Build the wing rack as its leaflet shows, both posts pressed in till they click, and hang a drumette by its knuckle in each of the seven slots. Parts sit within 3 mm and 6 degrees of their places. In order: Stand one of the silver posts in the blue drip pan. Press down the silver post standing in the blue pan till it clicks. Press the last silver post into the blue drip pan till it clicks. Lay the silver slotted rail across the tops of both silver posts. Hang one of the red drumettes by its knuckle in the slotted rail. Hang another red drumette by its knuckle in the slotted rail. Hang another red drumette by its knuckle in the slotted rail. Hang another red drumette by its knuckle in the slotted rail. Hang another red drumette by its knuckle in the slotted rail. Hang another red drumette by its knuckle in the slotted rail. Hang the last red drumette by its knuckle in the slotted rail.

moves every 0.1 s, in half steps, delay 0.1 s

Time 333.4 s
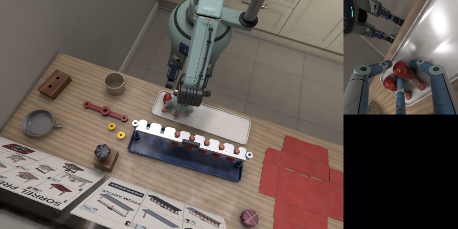C563 R527718380499592540473538412044t500470646i526515646m474515646e537596411

Ri496498500
Rt500504500i496498500m504498500
Ri496498500
Rt500501500i499499500m504498500
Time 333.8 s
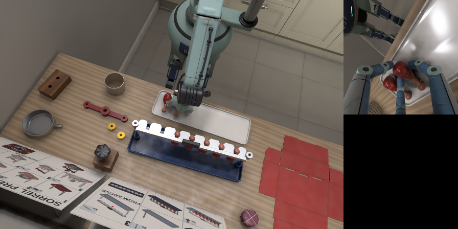C563 R527718380499592540473538412034t500475646i522513647m478512646e537596411

Rt500506498i491495496m508496497
Rt500519491i475486485m523487486
Rt500529484i464480474m534481475
Rt500523488i471484481m528484482
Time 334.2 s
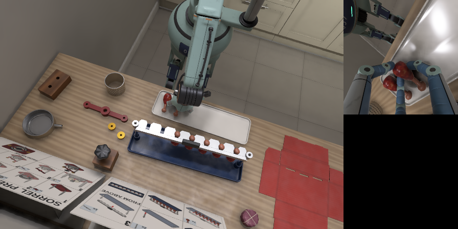C563 R527718380499592540473538412029t500477645i520511646m481511645e537596411

Rt500521489i472484482m527485483
hold
hold
R500488500494498501500
R500472500490498501500
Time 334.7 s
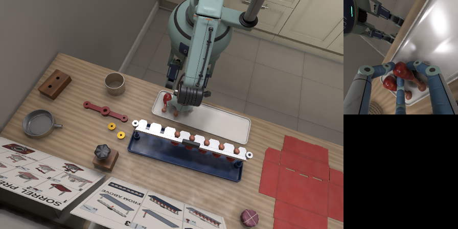C563 R527717380498592539473537411029t500478645i520511646m481511645e537594412

R500460500484498502500
R496458495478498505500
R493468488471496505500
R490484482466494504500
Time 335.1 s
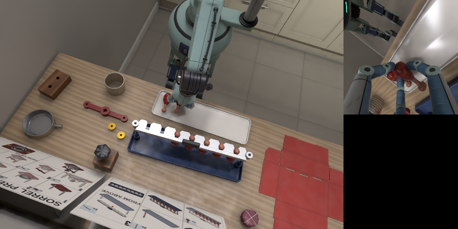C563 R526709378495597523475521406029t500478645i520511646m481511645e539585422

R489494481465494503500
R488496478465496503500t500522488i470483480m529484481
R488496478465496503500t500525486i467481476m532482477
R488496478465494503500t500528483i464479472m535480473
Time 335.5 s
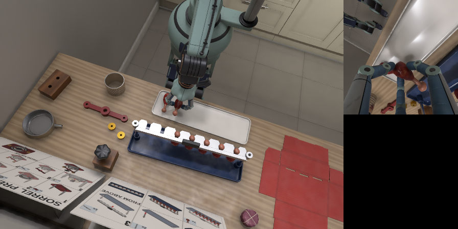C563 R523709373493600496478495403029t500478645i520511645m481511645e539579429

R488496478463494505500t500525486i467481476m532482477
R487496480463494505500t500528484i464479472m535480473
R487496480463494505500t500529483i463478470m536479471
R486498477462494506500t500526485i466480474m533481475
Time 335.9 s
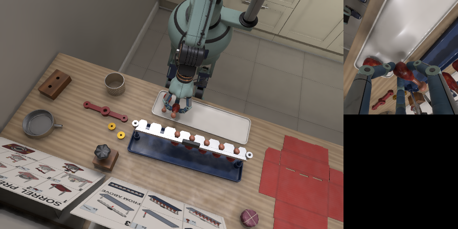C563 R521708367490594469484468407028t500478645i519511645m481511645e538577434

R486498477462494506500t500529483i463479470m536479471
R488498478463494505500
R488498478463494505500
R488498478462496506500
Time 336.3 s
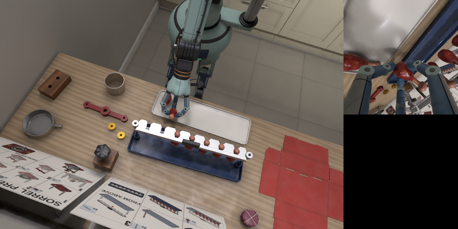C563 R518707361489582444489443419028t500478645i519511645m481511645e536578433

R486500477464496508500
R486498477464494508500
R486498477462496506500
R486500477461496508500
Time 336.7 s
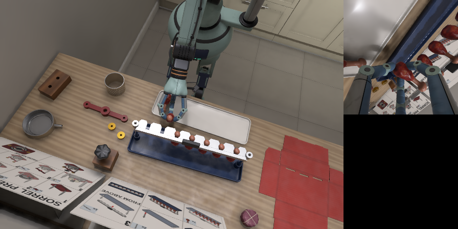C563 R515706356487563424495423437028t500478645i519511645m481511645e532583426

R488500475463498509500
R488500475463498509500
R488500475463498509500
R488500475464498508500
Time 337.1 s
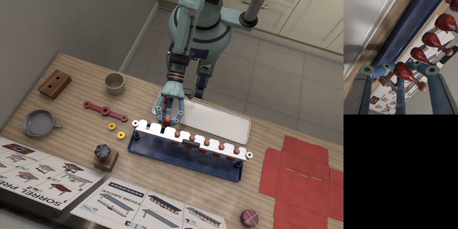C563 R512705350485540409502408460028t500478645i519511645m481511645e526594416

R491500480471496505500
R493500488479496503500
R496500495489498502500t500527485i465479473m535481474
R499500497494500501500t500521489i471483480m529485481
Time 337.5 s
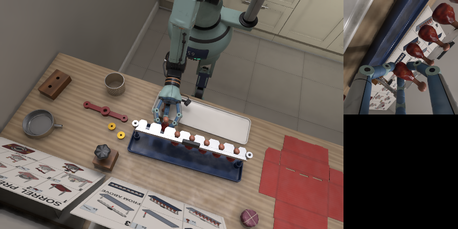C563 R511705347486524404505403475028t500478645i519511645m481511645e522603410

R501500498t500520490i473484482m527485483
hold
hold
R497500493506500499500
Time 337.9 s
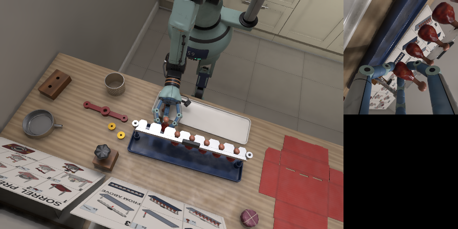C563 R511705347486523404505403476028t500478645i520511645m481511645e522604410

R495502485509500497500
R494502477507500497500t500522489i471483480m529484481
R492502471504500498500t500520490i472484482m528485483
R492502468
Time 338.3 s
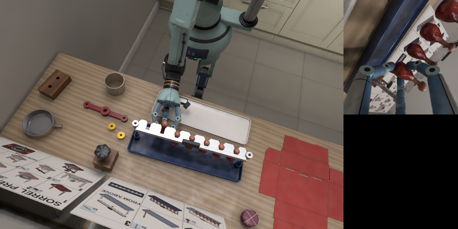C563 R510705342487528405503404471028t500478645i520511645m481511645e523602411

R492502471
R496504483
R499506494t500516493i478488488m522489488
Rt500505498i492496497m508496497
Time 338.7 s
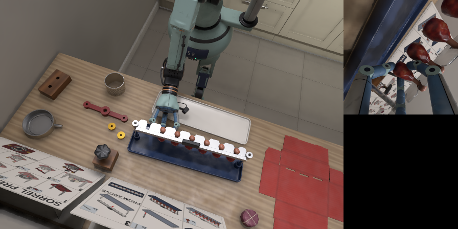C563 R509706338487528405503404471029t500478645i520511646m481511645e523603410

Rt500499500i501500500m499500500
Rt500497500i502501500m497501500
Rt500495500i503502500m496502500
R500502500t500493501i506503500m495503501
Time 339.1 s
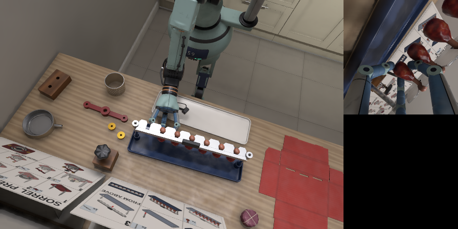C563 R509706338487528405503404471036t500475645i523513646m477513646e523603410

Ri506503500m494503501
Rt500496501i504502500m496502501
Rm498501500
hold
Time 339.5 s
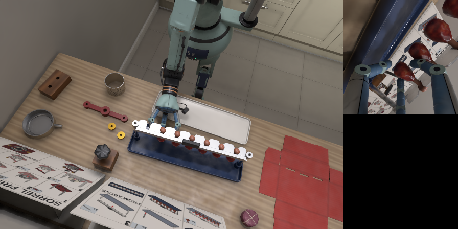C563 R509706338487528405503404471047t500469646i528516646m472516646e523603409

hold
R501498513503500499500
R504498527508500498500
R505498539514502497500
R505498547519504496500
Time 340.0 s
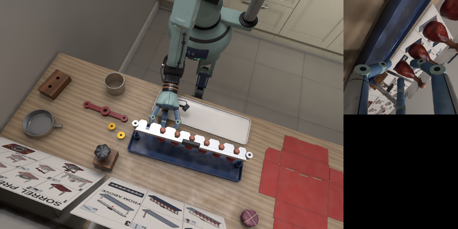C563 R509706343486534407502406466048t500469646i528516646m472516646e523599412

R504498541528504494500
R505498532532504495500
R505498529535506494500
R503498528537508495500
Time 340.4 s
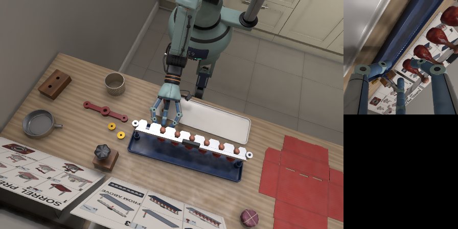C563 R510707351485554417497416446048t500469646i528516646m472516646e528588421

R501498527537506495500
R502498525537506495500
R502498525537506495500
R503500528538506494500
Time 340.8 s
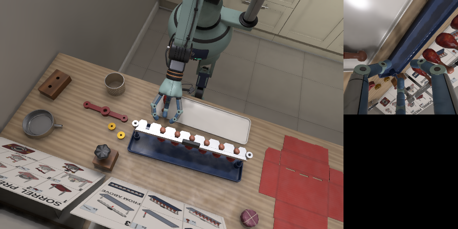C563 R511707358484575436491434425048t500469646i528516646m472516646e533580430

R503500528535504494500
R501498527535504494500
R502500525538504494500
R502500525538504494500
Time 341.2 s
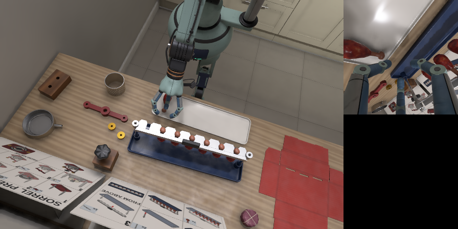C563 R511707365485590458486456411048t500469646i528516646m472516646e535577434

R502500525536504492500
R501500527536504492500
R501502527536502492500
R501502527534502491500
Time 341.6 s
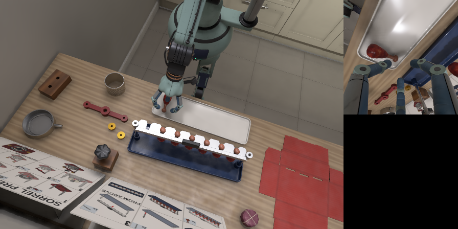C563 R512707372490598484482483403048t500469646i528516646m472516646e535578433

R501502524534504489500
R501502524535504487500
R500502526535502487500
R501502527533504486500
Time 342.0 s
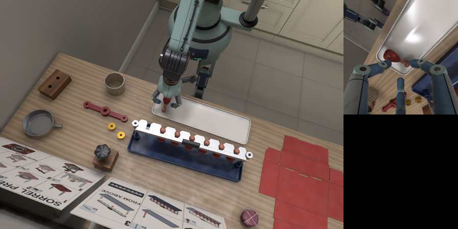C563 R512708378499600510479509403048t500469646i528516646m472516646e533582428

R501502527533504486500
R501502524532504487500
R501502520527504491500
R500502514520502494500
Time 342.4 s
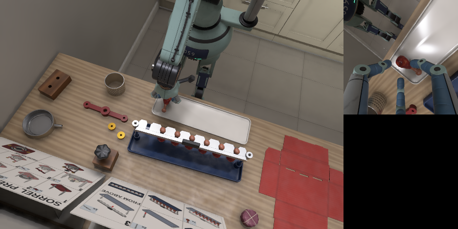C563 R513708384508594532478533408048t500469646i528516646m472516646e529588422

R500500507511500498500
hold
hold
hold
hold
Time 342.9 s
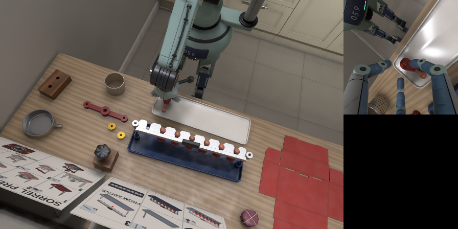C563 R513708385509593537478538410048t500469646i528516646m472516646e529589420

R500516500
R499532497499498502500
R499540497
R500538500
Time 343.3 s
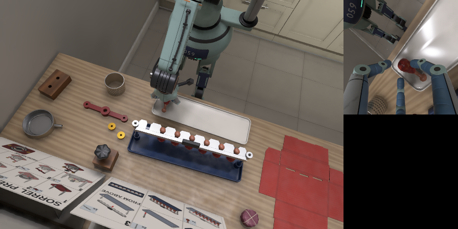C563 R513713385508593537479537410048t500469646i528516646m472516646e528592417

R499530502
R500520500
R500510500
hold
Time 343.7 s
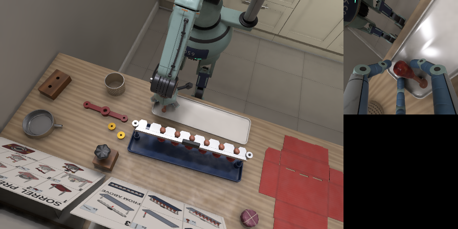C563 R513718385508593536479537410048t500469646i528516646m472516646e527595415

hold
Rt500505500i495497500m505497500
Rt500503499i497498499m504498499
Rt500514495i483490493m517490493
Rt500504500i497498500m504498500
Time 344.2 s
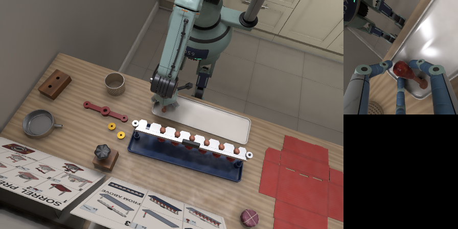C563 R513718385508593536479537410040t500472646i524514646m476514646e527594415

Rt500498502i502501502m498501502
Rt500509497i488493495m512493495
Rt500522488i471484482m528484482
Rt500526486i468482479m531482479
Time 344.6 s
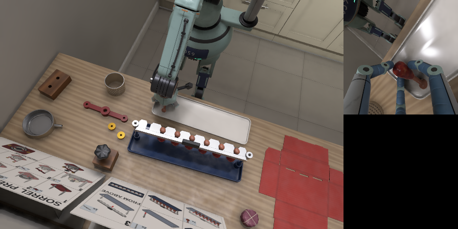C563 R513718385508593536479537410033t500475646i522512646m479512646e527594415

Rt500522490i472484483m527485483
Rt500521490i472484483m528485483
Ri472484482m528485482
Rt500522489i471484481m529484481
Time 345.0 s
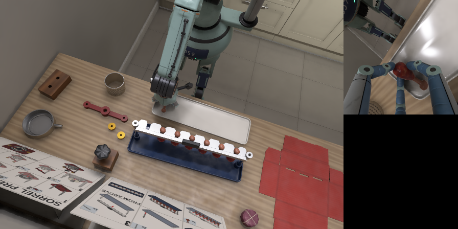C563 R513718385508593536479537410028t500478645i520511645m481511645e527595415

Rt500523488i470483480
R500498500i469483479m531483479
R500486500497500501500t500524487i468483478
R500474500492500502500t500525487i468482478m532483478
R499462497482500505500t500525486i467482477m532482477
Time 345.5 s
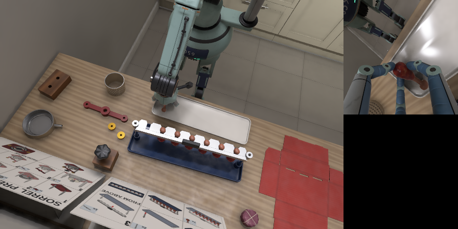C563 R513715385508594533479534408028t500478645i520511645m481510644e528592418

R498458496478502507500t500526486i466481476m533482476
R495468490473502509500t500526485i466481475
R493486481469502511500t500527485i465481474m534481475
R492492476467502514500m535481474
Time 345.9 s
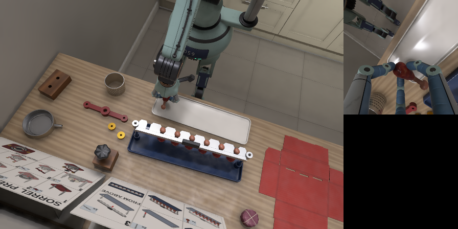C563 R511709382501599514476514404028t500478645i520511645m481511644e531583427

R490494475465500513500t500528483i463480471m536480472
R489496476466500511500
R488496478465502510500
R491496477465502510500
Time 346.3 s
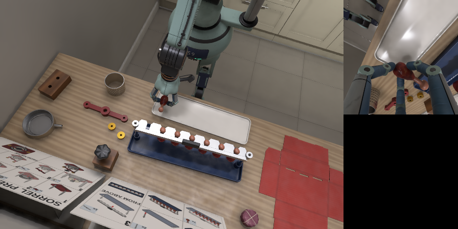C563 R509708376492599488475487404028t500479644i520511645m481511644e533578433

R491496477464502512500
R489498476464502512500
R489498476465502510500
R489498476465502510500
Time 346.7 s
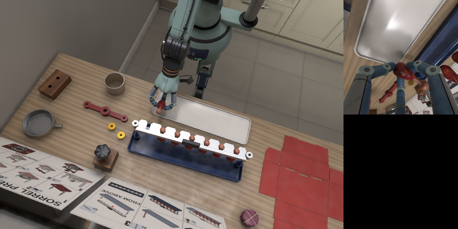C563 R507708370484591463476460412028t500479644i520511645m481511644e534577435

R489498476465502510500
R491498477465502510500
R489498476465502510500
R489498476465502510500
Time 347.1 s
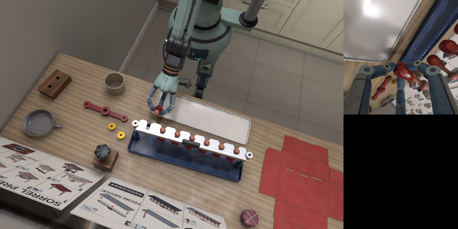C563 R504707364477577441479436426028t500479644i520511645m481511644e532579432

R489498476465500510500
R490500475465500510500
R490500475465500510500
R490498475463500509500
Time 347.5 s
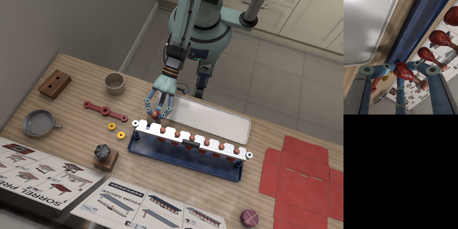C563 R502706358472560425483420443028t500479644i520511645m481511644e529584427

R490498475463500509500t500527484m537481472
R489500473463500509500
R489500476466500509500
R491500480473500509500
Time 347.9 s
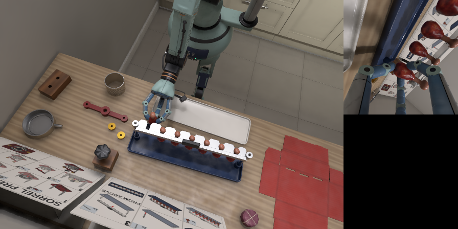C563 R499705352469533411489406469028t500479644i520511645m481511644e523598414

R494500487480500506500
R497500493488500504500
hold
hold
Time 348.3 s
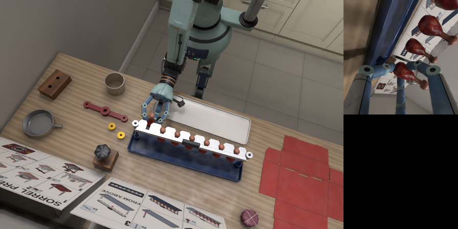C563 R499704350468524408492403478028t500479644i520511645m481511644e521603410

hold
hold
R497502493502500497500
R495502485506500494500
R494502477506500494500
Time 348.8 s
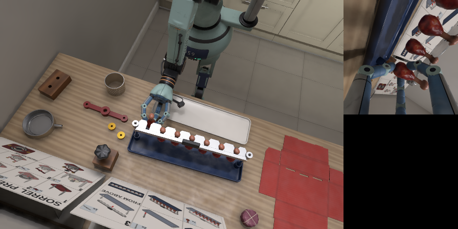C563 R498705348468526409490403476028t500479644i520511645m481511644e521602411

R494502470
R492504468
R492504471
R496504481
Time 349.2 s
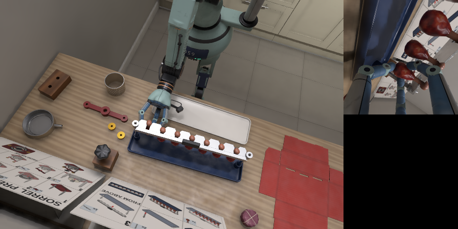C563 R496706342469527409489404475028t500479644i520511645m481511644e522603410

R500506493t500521489i470484480m529485481
R500504500t500507497i489494495m511494495
Rt500499500i501500500m499500500
Rt500497500i502501500m498501500
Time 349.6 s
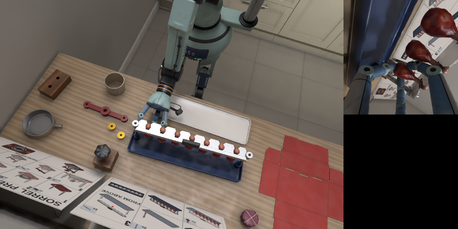C563 R496706341469527409489404475030t500478644i521512645m480511645e522604410

Rt500495500i503502500m497502500
Rt500492501i505503501m494503501
Ri506503501m493504501
Rt500495501m495503501
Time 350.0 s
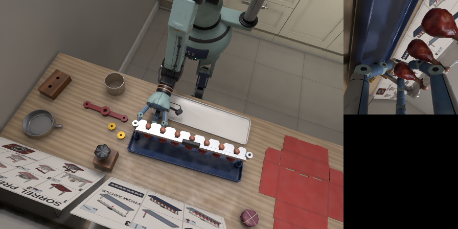C563 R496706341469528409489404475044t500470645i526515646m474515646e522604410

Rt500498501i503501501
hold
Rt500499501
Ri501501500
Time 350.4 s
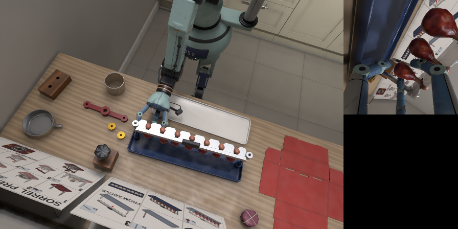C563 R496706341469527409489404475049t500467647i528516647m472516646e522604410

hold
R502500501
R505500510
R507498522
R513490539504500498500i500499500
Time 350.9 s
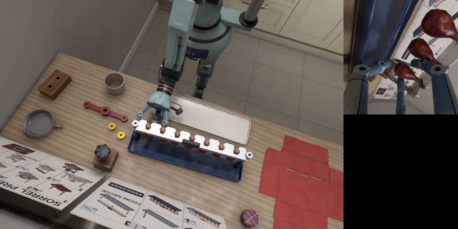C563 R497706343469528409489404475050t500467647i529517647m472516646e522603410

R517478551509500497500
R521454556519500493500
R521436556527500491500
R519428558531500489500
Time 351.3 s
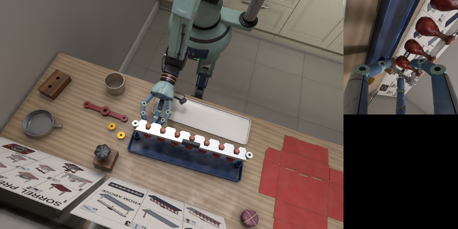C563 R501700354470538412485407465049t500467647i529516647m472516646e527587423

R519426558532500487500
R515442546525500490500
R511460531518500495500
R505480515511502498500
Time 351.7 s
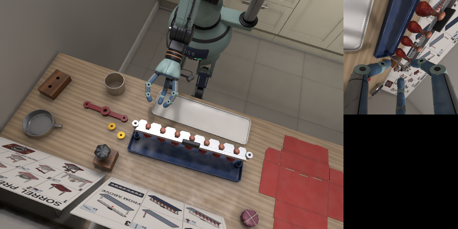C563 R505686365473556422480417448049t500467647i529516647m472516646e537571446

hold
R498500499501500498500
hold
R500500500
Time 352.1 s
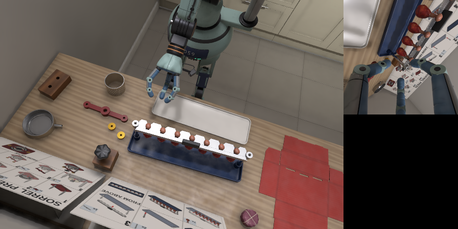C563 R505685366473559424478419445049t500467647i529516647m472516646e538570448

hold
hold
hold
hold
